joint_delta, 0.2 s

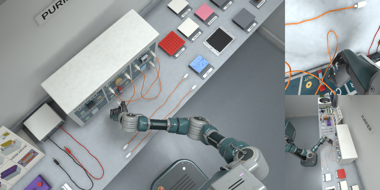R joints 37 5 -49 82 3 -80 -82, 631 7 69, 78 -48 -41, -5 59 -80, 3, tips 19 34 107, 18 58 109, 7 46 62, -10 43 56, -22 42 51. Torso joints 795. Base. Camera 292 161 1483, 20 -19 -96, -65 -76 1

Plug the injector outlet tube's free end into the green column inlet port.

R528486511437519537484498t503525482i506476481m500500500r500500500l500500500 B500500500
